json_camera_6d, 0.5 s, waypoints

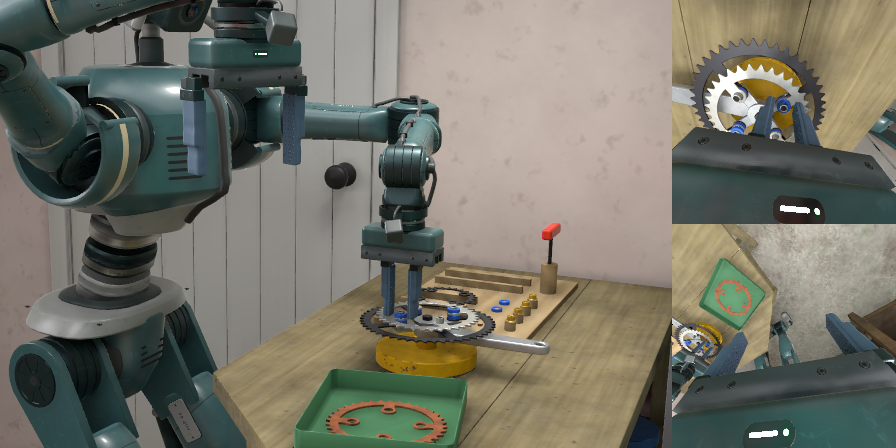R -92 -68 1003, -1 98 21, -74 13 -66, 110. L 95 123 1421, -1 98 20, -90 -10 42, 26. Base. Camera 1339, 1 -98 -20
{"right": {"position": [-0.092, -0.068, 1.003], "rotation": [0.667, 0.163, -0.727, -0.745, 0.126, -0.655], "gripper": 0.110}, "left": {"position": [0.095, 0.123, 1.421], "rotation": [-0.429, 0.174, -0.886, -0.903, -0.096, 0.418], "gripper": 0.026}, "base": [0.000, 0.000, 0.000]}

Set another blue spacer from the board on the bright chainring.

{"right": {"position": [-0.092, -0.068, 1.003], "rotation": [0.667, 0.163, -0.727, -0.745, 0.126, -0.655], "gripper": 0.110}, "left": {"position": [0.121, 0.094, 1.452], "rotation": [-0.437, 0.174, -0.883, -0.900, -0.096, 0.426], "gripper": 0.029}, "base": [0.000, 0.000, 0.000]}
